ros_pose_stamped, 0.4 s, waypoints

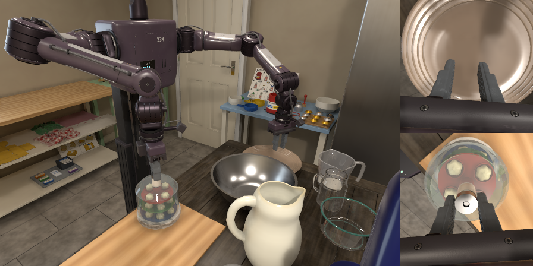R 454 -241 168, 0 0 -100, 93 -36 0, 28. L 557 326 89, 0 0 -100, -34 -94 0, 30. Base. Camera 1023 -602 618, -65 63 -43, 70 72 0
right_pose: {position: {x: 0.4536, y: -0.2410, z: 0.1685}, orientation: {x: -0.823, y: -0.568, z: 0.001, w: 0.002}}
right_gripper: {position: 0.0276}
left_pose: {position: {x: 0.5568, y: 0.3261, z: 0.0893}, orientation: {x: 0.985, y: -0.174, z: 0.001, w: 0.001}}
left_gripper: {position: 0.0295}
base: {forward: 0.0000, left: 0.0000, turn_left: 0.000}

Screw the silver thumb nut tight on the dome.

right_pose: {position: {x: 0.4538, y: -0.2407, z: 0.1678}, orientation: {x: -0.980, y: -0.201, z: 0.003, w: -0.002}}
right_gripper: {position: 0.0217}
left_pose: {position: {x: 0.5569, y: 0.3261, z: 0.0890}, orientation: {x: 0.985, y: -0.174, z: 0.001, w: 0.001}}
base: {forward: 0.0001, left: 0.0000, turn_left: 0.000}
